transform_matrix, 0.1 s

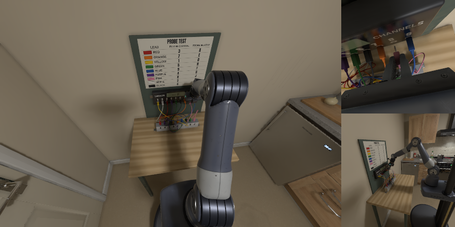R 656 -94 1068, 44 1 -90, 1 -100 0, 12. Base. Head -8 45. Camera 22 142 1609, 70 -10 -71, -14 -99 0
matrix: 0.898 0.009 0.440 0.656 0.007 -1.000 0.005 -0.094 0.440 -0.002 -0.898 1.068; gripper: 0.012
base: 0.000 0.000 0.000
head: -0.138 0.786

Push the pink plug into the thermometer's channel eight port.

matrix: 0.898 0.008 0.439 0.659 0.007 -1.000 0.005 -0.094 0.439 -0.001 -0.898 1.067; gripper: 0.000
head: -0.137 0.787
